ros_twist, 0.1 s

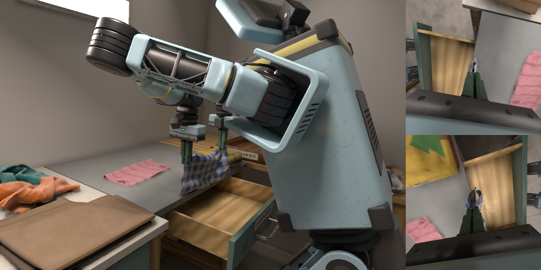R 348 -87 956, -2 0 -100, -100 1 2, 2. L 345 144 943, -1 -1 -100, 100 0 -1, 3. Base. Camera -157 792 1192, 55 -81 -19, -82 -57 7

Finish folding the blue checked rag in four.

right_twist: {linear: {x: -0.047, y: 0.011, z: -0.059}, angular: {x: -0.03, y: 0.06, z: -0.02}}
right_gripper: {position: 0.003}
left_twist: {linear: {x: -0.043, y: 0.007, z: -0.075}, angular: {x: 0.00, y: 0.04, z: 0.00}}
left_gripper: {position: 0.003}
cmd_vel: {linear: {x: 0.000, y: 0.000}, angular: {z: 0.00}}
